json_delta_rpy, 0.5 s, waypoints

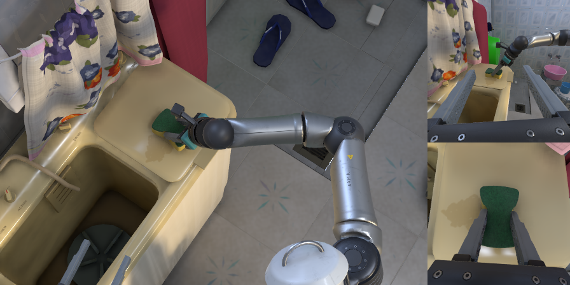R 538 -284 25, 58 -4 -82, -6 -100 0, 37. L 444 75 246, 20 -98 -10, -97 -21 12, 80. Camera 136 180 1664, 17 -28 -94, -83 -56 1

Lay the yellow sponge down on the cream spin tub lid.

{"right": {"position": {"x": 5.7, "y": -16.6, "z": 13.2}, "rotation": {"roll": -0.4, "pitch": 0.3, "yaw": -0.3}, "grip": 0.42}, "left": {"position": {"x": 0.3, "y": -0.3, "z": 0.0}}}
